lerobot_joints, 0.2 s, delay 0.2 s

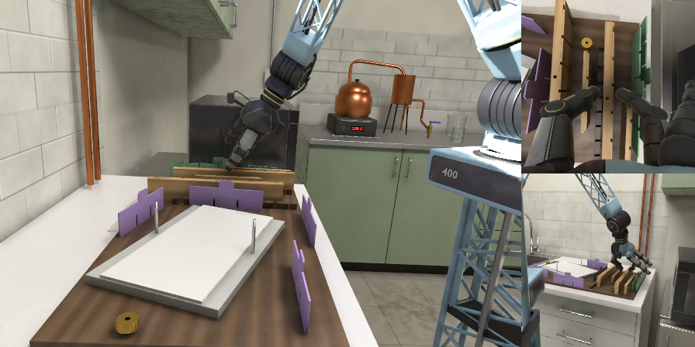R joints 12 33 -46 127 96 32 -21, 505 -452 97, 43 -24 -87, -41 -91 4, 27, tips 0 -26 176, 30 125 157, 0 24 178, -30 124 157. Torso joints 562. Camera 865 461 331, -42 -87 -26, -90 42 6
{"j1.pos": 11.6, "j2.pos": 33.3, "j3.pos": -45.7, "j4.pos": 127.0, "j5.pos": 96.2, "j6.pos": 31.8, "j7.pos": -20.7, "grip.pos": 17, "thumb_x.pos": 0.0, "thumb_y.pos": -25.9, "thumb_z.pos": 175.9, "index_x.pos": 30.3, "index_y.pos": 124.8, "index_z.pos": 156.7, "middle_x.pos": 0.0, "middle_y.pos": 24.0, "middle_z.pos": 178.2, "ring_x.pos": -30.3, "ring_y.pos": 124.5, "ring_z.pos": 157.0, "t1.pos": 561.6}

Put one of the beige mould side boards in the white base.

{"j1.pos": 12.6, "j2.pos": 35.8, "j3.pos": -44.7, "j4.pos": 127.6, "j5.pos": 102.3, "j6.pos": 32.8, "j7.pos": -26.5, "grip.pos": 17, "thumb_x.pos": 0.0, "thumb_y.pos": -25.2, "thumb_z.pos": 175.8, "index_x.pos": 30.3, "index_y.pos": 124.1, "index_z.pos": 156.5, "middle_x.pos": 0.0, "middle_y.pos": 23.4, "middle_z.pos": 178.2, "ring_x.pos": -30.3, "ring_y.pos": 124.3, "ring_z.pos": 157.8, "t1.pos": 561.6}
